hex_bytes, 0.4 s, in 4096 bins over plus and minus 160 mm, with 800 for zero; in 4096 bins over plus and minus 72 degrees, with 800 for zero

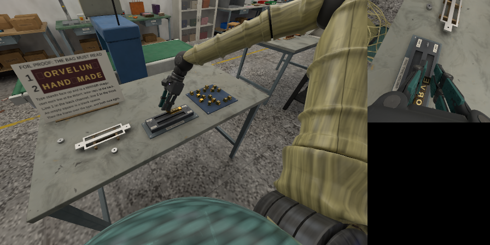R -96 448 556, -42 87 -26, -54 -1 84, 19. Base. Camera 541, 0 72 70, 100 0 0

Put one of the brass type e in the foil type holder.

7F680280D8057FF7FDFF7800800800
